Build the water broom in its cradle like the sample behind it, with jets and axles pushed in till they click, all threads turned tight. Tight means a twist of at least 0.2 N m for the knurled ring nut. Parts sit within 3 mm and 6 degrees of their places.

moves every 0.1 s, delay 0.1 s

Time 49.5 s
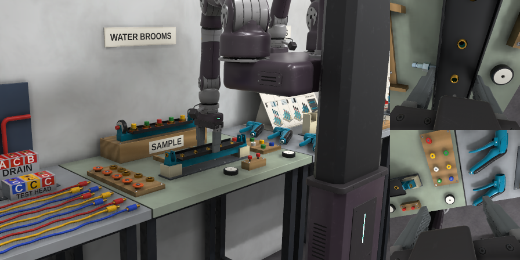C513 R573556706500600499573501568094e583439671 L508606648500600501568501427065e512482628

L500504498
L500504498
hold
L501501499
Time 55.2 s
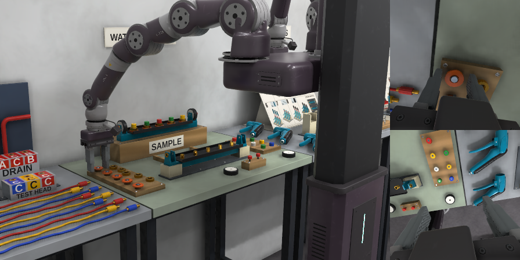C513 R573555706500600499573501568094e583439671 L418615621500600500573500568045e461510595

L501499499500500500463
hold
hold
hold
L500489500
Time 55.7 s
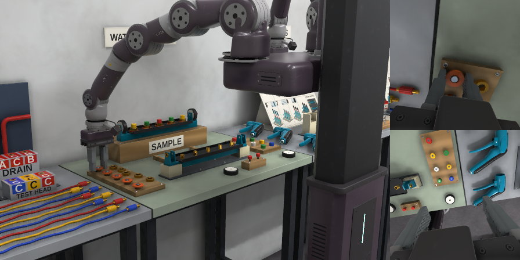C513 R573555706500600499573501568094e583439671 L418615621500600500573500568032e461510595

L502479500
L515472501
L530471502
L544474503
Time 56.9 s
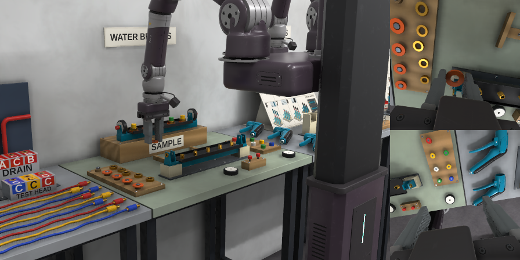C513 R573556706500600499573501568094e583439671 L469592626499600500573501568032e483469609

L553494504
L540510502
L525524501
L512528500501500499500
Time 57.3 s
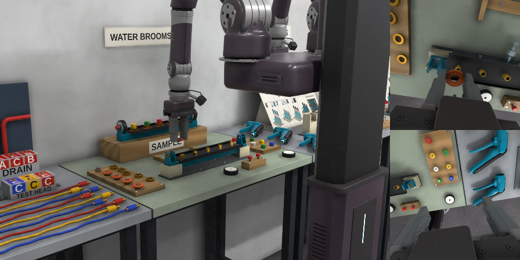C513 R573556706500600499573501568094e583439671 L485595627499600499573501568032e493471615

L504522499
L501512498
hold
hold
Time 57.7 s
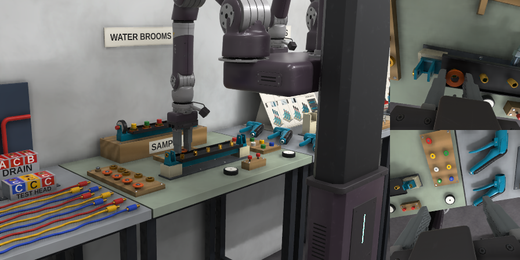C513 R573556706500600499573501568094e583439671 L486602628500600500573500568032e492476617

L500499499
hold
hold
hold
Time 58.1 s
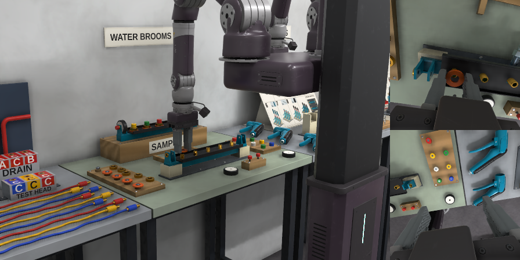C513 R573556706500600499573501568094e583439671 L486602628500600500573500568032e492476617

hold
hold
L500499498
hold
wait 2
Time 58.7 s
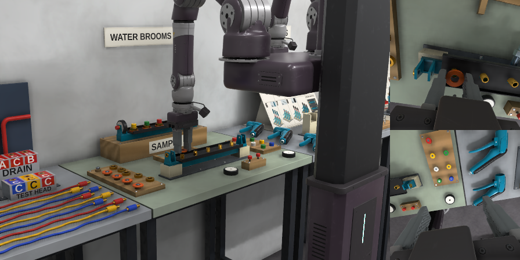C513 R573556706500600499573501568094e583439671 L486601627500600500573500568032e492476617

L500501498
L500503498
L500504498
L500505498
L500505498
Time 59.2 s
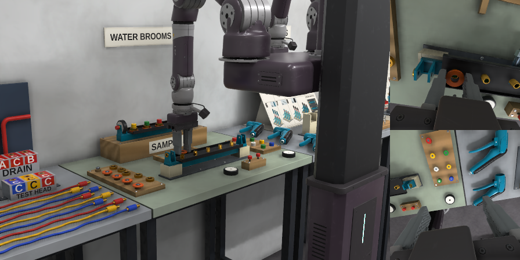C513 R573556706500600499573501568094e583439671 L486603627500600500573500568032e492478617

L500505499
L500505499
L500505499
L500505499
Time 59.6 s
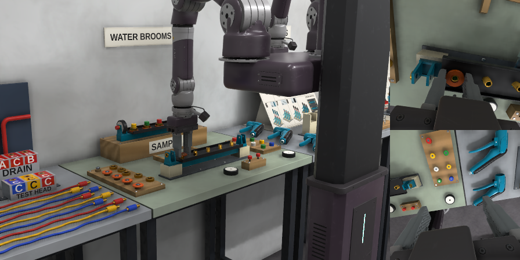C513 R573556706500600499573501568094e583439671 L486606627500600500573500568032e492480618

Re500500501 L500505499e502506497
hold
L501501499
hold
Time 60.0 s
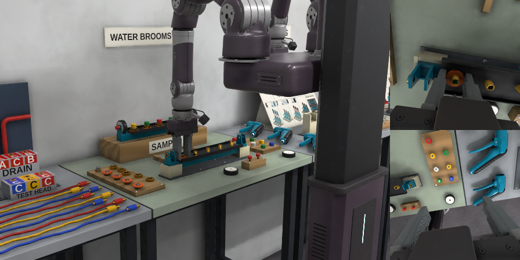C513 R573556706500600499573501568094e583439671 L486607627500600500573500568032e492482617

hold
L500500499500500500510
L500500498500500500508
hold
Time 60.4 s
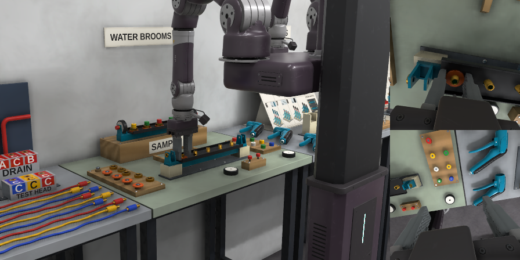C513 R573556706500600499573501568094e583439671 L486607627500600500573500568041e492482617

hold
L500499499
L500491499
L500481499
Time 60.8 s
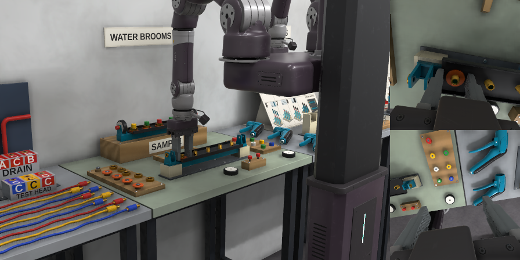C513 R573556706500600499573501568094e583439671 L486606627500600500573500568040e492481617

L500468499
L497460498500500500505
L483466495
L468479490
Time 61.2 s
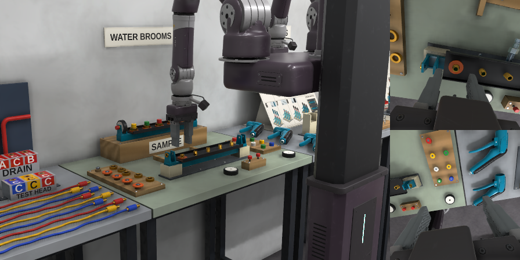C513 R573556706500600499573501568094e583439671 L484592626500600500573500568045e492468612

L455494487
L449503486
L447508484
L447508484
